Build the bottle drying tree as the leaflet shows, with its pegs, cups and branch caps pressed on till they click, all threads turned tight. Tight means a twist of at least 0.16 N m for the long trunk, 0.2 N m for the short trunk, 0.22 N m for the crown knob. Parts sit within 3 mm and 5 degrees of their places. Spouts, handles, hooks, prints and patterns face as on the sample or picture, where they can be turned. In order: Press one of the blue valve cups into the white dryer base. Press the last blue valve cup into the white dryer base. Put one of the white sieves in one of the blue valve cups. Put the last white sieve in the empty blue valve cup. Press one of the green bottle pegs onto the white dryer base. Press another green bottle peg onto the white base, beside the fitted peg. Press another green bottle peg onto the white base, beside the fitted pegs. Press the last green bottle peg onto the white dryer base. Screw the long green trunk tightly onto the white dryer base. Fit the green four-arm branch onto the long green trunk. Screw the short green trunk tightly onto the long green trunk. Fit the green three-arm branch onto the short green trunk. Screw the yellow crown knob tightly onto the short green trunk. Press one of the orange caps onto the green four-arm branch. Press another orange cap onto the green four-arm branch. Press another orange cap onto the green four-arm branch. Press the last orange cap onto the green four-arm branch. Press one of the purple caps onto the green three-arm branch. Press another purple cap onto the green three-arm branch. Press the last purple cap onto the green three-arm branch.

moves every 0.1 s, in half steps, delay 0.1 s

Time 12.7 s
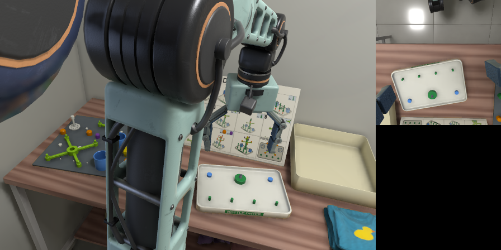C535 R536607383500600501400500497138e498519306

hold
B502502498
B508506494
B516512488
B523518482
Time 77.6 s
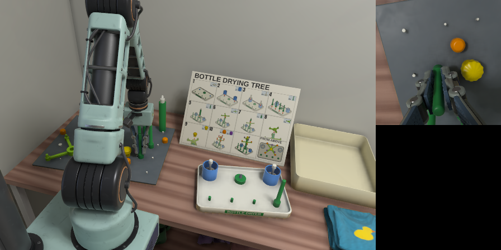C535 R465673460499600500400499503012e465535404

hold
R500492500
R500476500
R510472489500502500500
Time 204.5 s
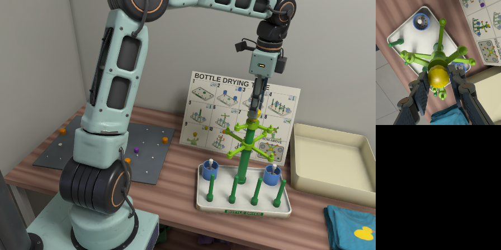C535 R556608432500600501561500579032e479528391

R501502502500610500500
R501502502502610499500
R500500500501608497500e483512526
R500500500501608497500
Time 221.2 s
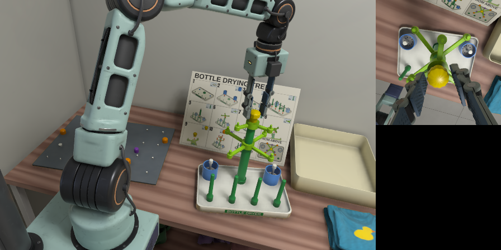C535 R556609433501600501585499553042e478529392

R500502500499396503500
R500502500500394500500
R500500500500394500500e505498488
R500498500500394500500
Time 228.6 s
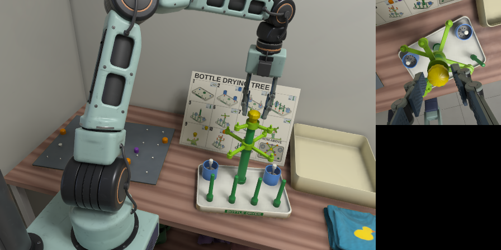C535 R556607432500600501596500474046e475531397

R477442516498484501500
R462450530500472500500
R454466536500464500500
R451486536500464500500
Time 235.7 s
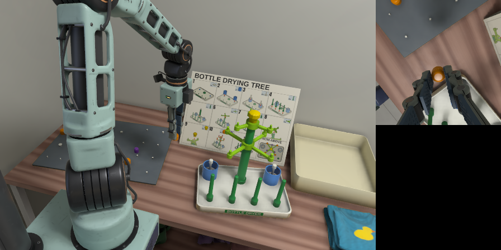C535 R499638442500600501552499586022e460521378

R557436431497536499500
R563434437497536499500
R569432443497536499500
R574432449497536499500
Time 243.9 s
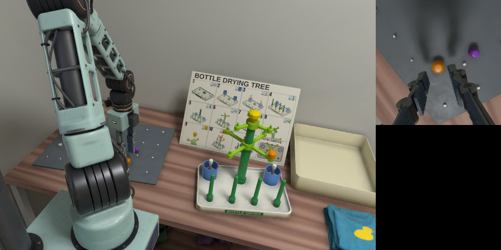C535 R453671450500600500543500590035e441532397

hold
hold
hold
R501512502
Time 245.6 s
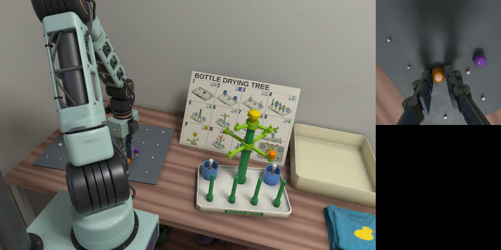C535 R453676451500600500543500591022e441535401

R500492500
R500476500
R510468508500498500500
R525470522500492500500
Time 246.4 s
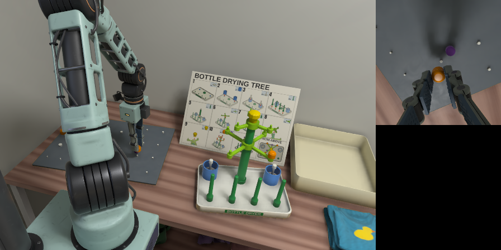C535 R466664461500600500530500595022e447533401

R581454550500478500500
R583454546500478500500
R586454540500476500500
R589452536500476500500
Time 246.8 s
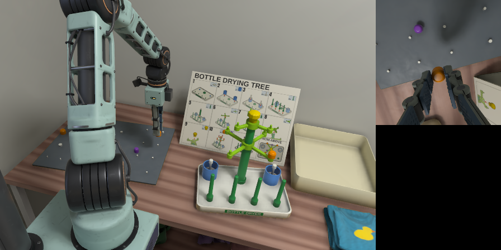C535 R485654471500600500513500599022e456535404

R590452530500476500500
R590454523500474500500
R594454517500474500500
R594452510502474499500
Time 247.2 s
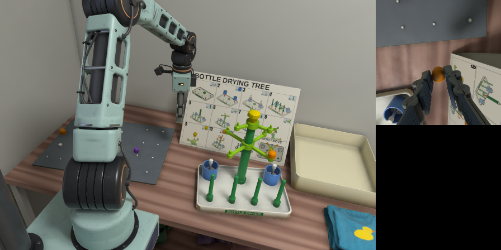C535 R505643477499600500494500600022e467537407

R594454502502474499500
R595452495499474498500
R594454486499474498500
R593454480500474500500
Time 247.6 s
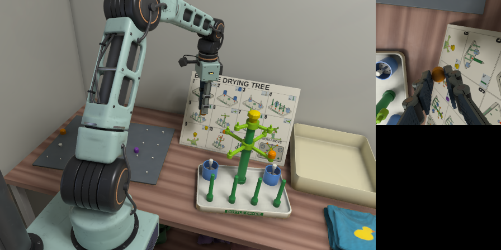C535 R526632476500600500474500597022e477538407

R592452471500476500500
R589452466500476500500
R586452461500476500500
R585452455500476500500
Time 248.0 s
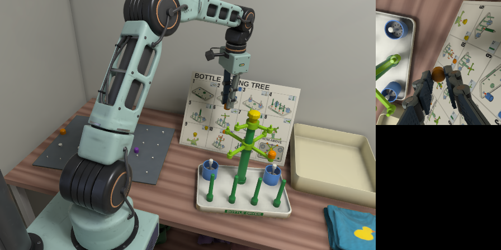C535 R546621468500600500456499590022e487539405

R584466450500476500500
R581490445499478498500
R576510444499480498500
R566522447500482500500
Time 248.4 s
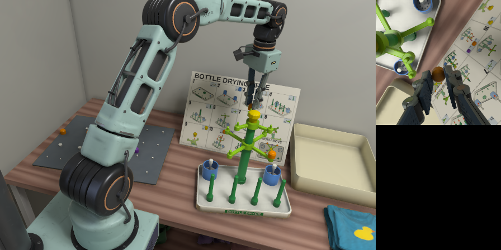C535 R564618456500600500441500581022e496541401

R550526459500486500500
R534528468499490498500
R521520481499494498500e506506503
hold
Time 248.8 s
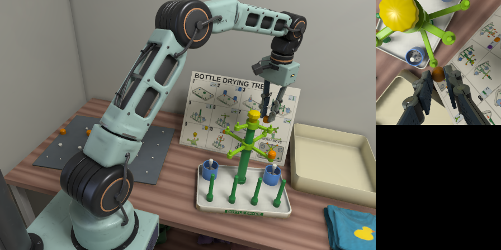C535 R573623449500600500435500576022e501542400

R500500500
hold
hold
R496516493501500502500
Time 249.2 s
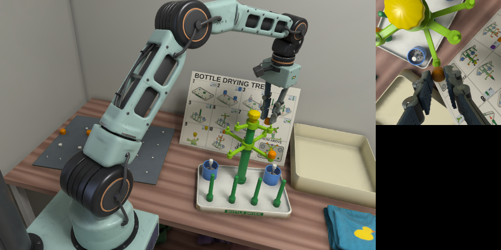C535 R573623449500600500435500576022e501542400

R493530488
R497528490
R498520497
R500516500
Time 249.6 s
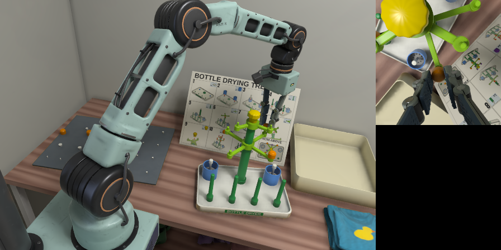C535 R572629447500600501435499576022e500542400

R500516500
R500520500
R500522500
R500528500
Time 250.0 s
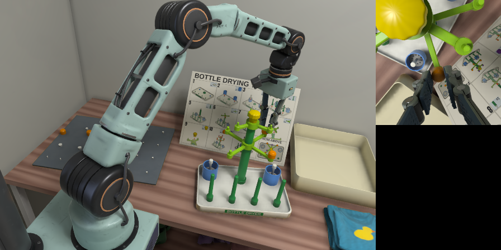C535 R572631447500600501435499576022e501542400

R500536500
hold
R500536500
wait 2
R500516500
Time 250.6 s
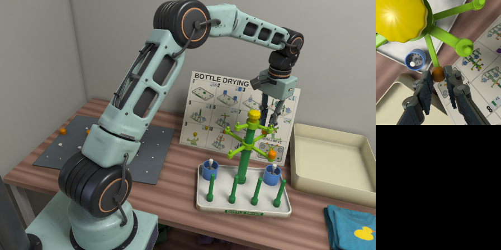C535 R572632447501600502434499576022e501542400

R500498500
R500496500
hold
hold
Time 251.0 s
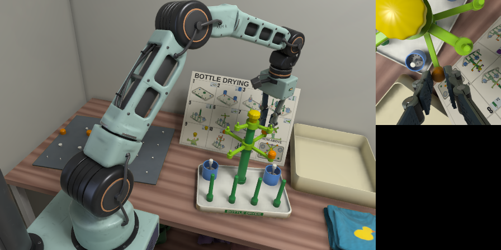C535 R572632447499600501435499576022e501543400

hold
R500496500500500500513
hold
hold
hold
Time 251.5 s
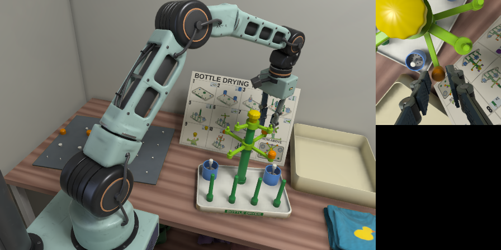C535 R572631447500600501435499576035e501542400

R498486501
R497462502499498498500
R490436506
R481418511498496501500
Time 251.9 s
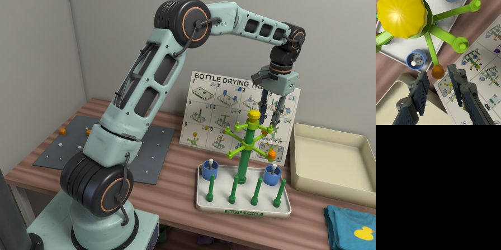C535 R571625447500600500434500575035e499540399

R473406518498494501500
R465404523500492500500
R451424527500488500500
R437456535500486500500
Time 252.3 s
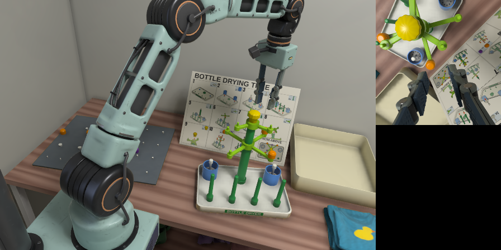C535 R565605451501600500430500571035e495537397

R422486544499482503500
R413506545499480503500
R408522545500480500500
R409534542500480500500
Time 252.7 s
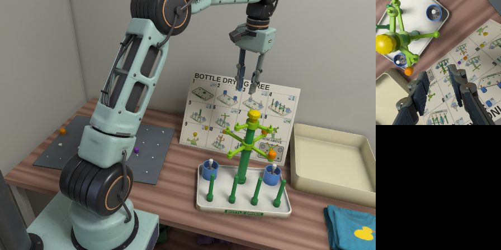C535 R547603461500600500421500561035e486534397

R408544541500478500500
R410548540501478502500
R409546538501480502500
R409544535500480500500
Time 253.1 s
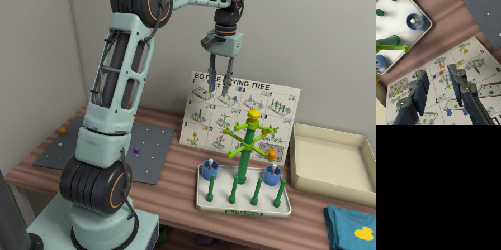C535 R527612470500600500412500547035e478532397

R406544534500480500500
R405546533501480502500
R406546530501480502500
R407544527500480500500
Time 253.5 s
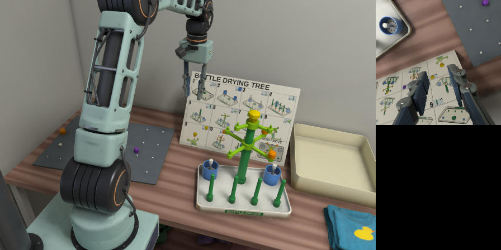C535 R506622477500600500406500533035e472532399

R404544527500480500500
R401546526500478500500
R403546525501478502500
R403548520501480502500
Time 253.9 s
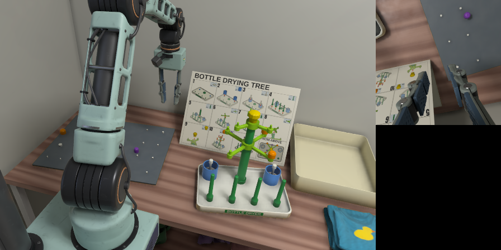C535 R485632483501600500402501518035e466534403

R405546519500480500500
R404544518500480500500e463516524
R402544516501480502500e460518523
R403544513501480502500e465520523
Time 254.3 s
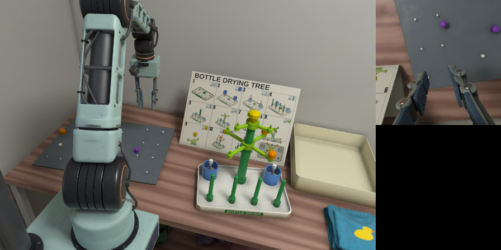C535 R463642487500600500400500502035e458537408

R403546513500480500500
R402546511500480500500
R401546510501480502500
R402544507501478502500
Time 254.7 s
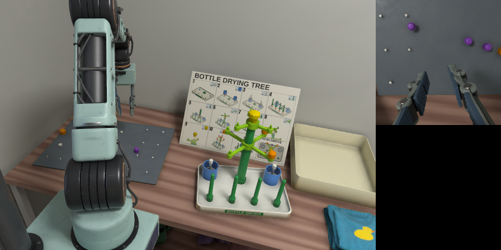C535 R441653490500600500401500487035e450543414

R404544506500480500500
R402546502500480500500
R406544502501482502500
R419540501503484501500
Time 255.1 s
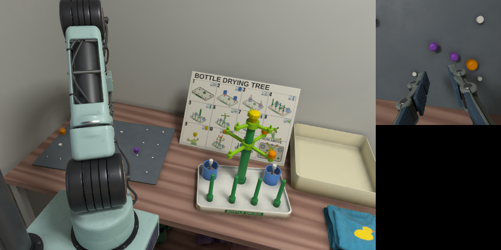C535 R419663491500600499404500471035e441551419

R437536500503486501500
R453532500501490502500
R474522499
R491508501500498500500
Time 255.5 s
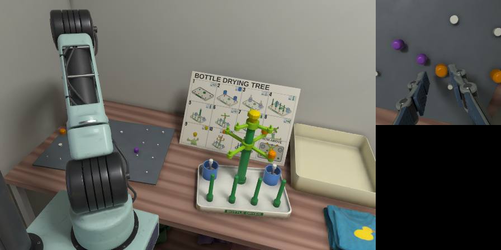C535 R407670491500600500407500463035e435556421

R497500499
R500500500
hold
R503508501
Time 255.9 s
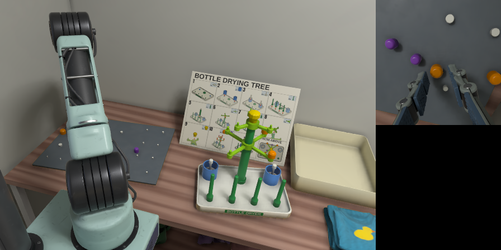C535 R406671491500600500407500463035e435556421

R505520504
R505528504
R504528502
R502522499501500502500
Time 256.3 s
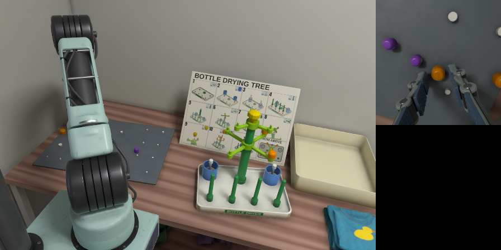C535 R407676491500600500407500463035e435559423

R500510500
hold
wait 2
R500500500500500500465
hold
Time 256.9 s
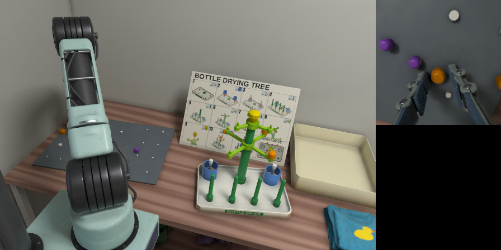C535 R407677491500600500407500463035e435560423

hold
hold
hold
hold
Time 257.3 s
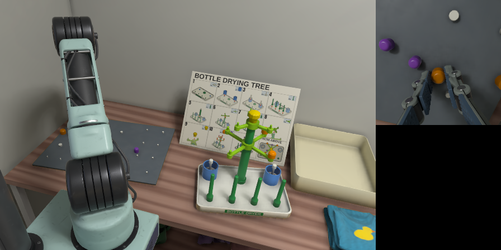C535 R407677491500600500407500463022e435560423

R500492500
R500476500
R508466490500502500500
R522466475499506498500
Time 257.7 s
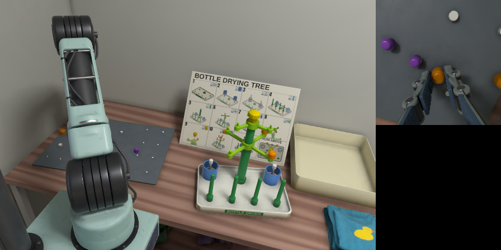C535 R407674491499600500407500463022e436557422

R541466459499510498500
R556468446500512500500
R569468436498514501500
R574466433498516501500
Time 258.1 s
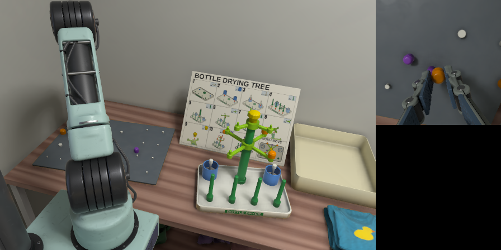C535 R417667481500600501405500470022e442544412

R577466434497516499500
R579466433497516499500
R578468435497516499500
R582468438499518498500
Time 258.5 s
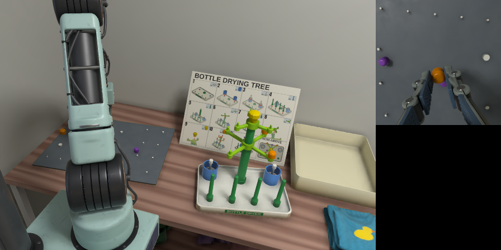C535 R434659466499600501402500482022e451532399

R584466438499518498500
R585466440497516499500
R586466445497516499500
R585468447497516499500
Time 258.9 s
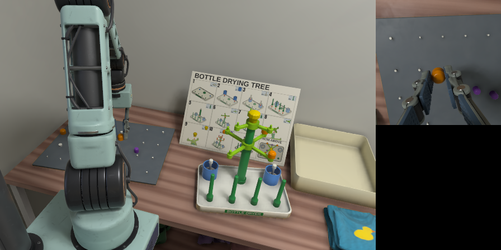C535 R453652453500600501400500495022e458524385

R590466447497516499500
R590468452499516498500
R591468453499518498500
R592466455499518498500
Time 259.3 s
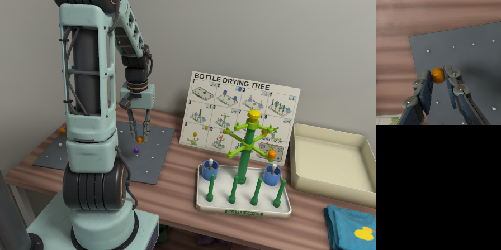C535 R473645442500600501400500507022e463520372

R593466457498516501500
R595468460497516499500
R596468462499516498500
R595468465499516498500
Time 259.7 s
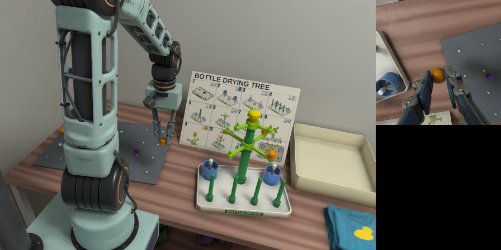C535 R493638432499600500402499520022e466519364

R596468466499516498500
R600468469499516498500
R599468471499516498500
R600468473499518498500
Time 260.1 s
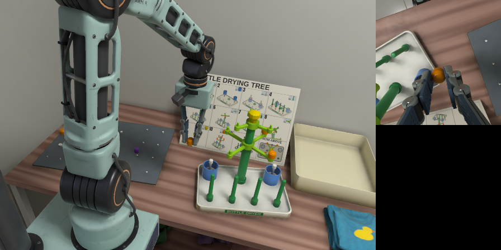C535 R515630425499600500405499532022e469519364

R592472478499516498500
R584476481499514498500
R568484485499510498500
R554494489499508498500
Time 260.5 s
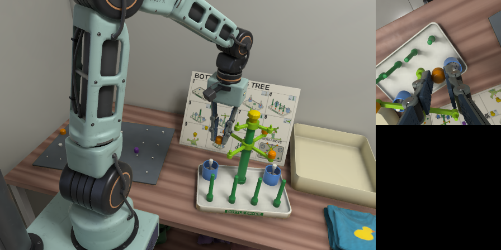C535 R535624420499600500410499543022e473521370

R534500494
R514500496
R502500499502502499500
hold
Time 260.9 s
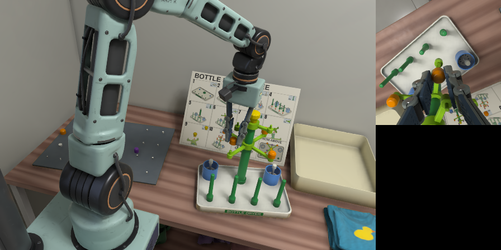C535 R541624419500600500411500545022e475521371

R500500500500500500500
R499510498
R494528494
R491536493503500501500
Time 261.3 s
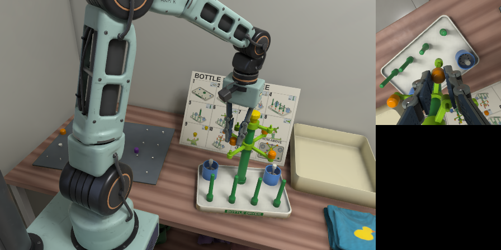C535 R541626418500600500411500546022e475521372

R495526496
R499516498
R500516500
R498518501
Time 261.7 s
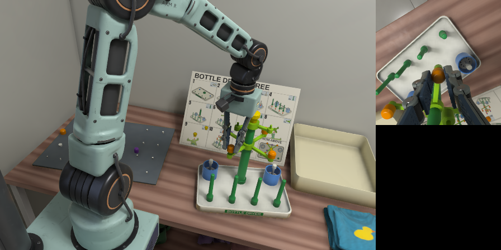C535 R540631418500600501411499546022e476522373

R500520500
R500518500
R500526500
R500528500
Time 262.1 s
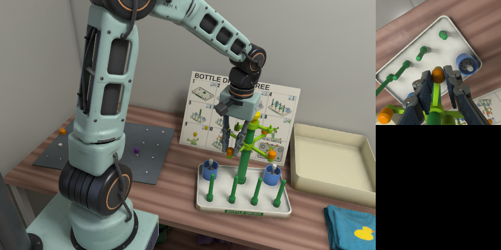C535 R540633418500600502411499546022e476522374

hold
hold
hold
R500512500
R500500500
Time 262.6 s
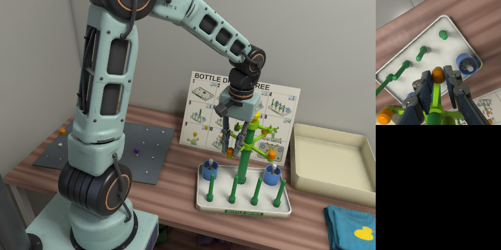C535 R540634418500600502411499545022e476522373

R500496500
hold
hold
R500496500500500500513
hold
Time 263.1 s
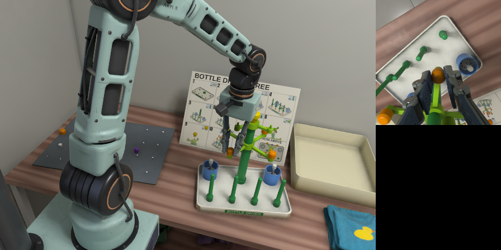C535 R540633418500600502411499545022e476522373

hold
hold
hold
hold
